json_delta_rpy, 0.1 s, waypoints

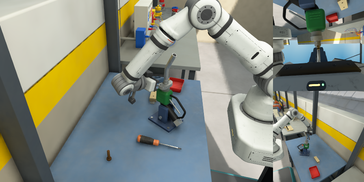R 499 -21 257, -51 -81 -28, 85 -53 1, 10. Base. Camera 383 816 744, 22 -81 -55, -97 -26 0

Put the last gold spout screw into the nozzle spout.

{"arm": {"position": {"x": -3.1, "y": -5.6, "z": -4.0}, "rotation": {"roll": 0.1, "pitch": -0.2, "yaw": 0.1}, "grip": 0.06}, "base": {"forward": -0.6, "left": 0.0, "turn_left": 0.0}}
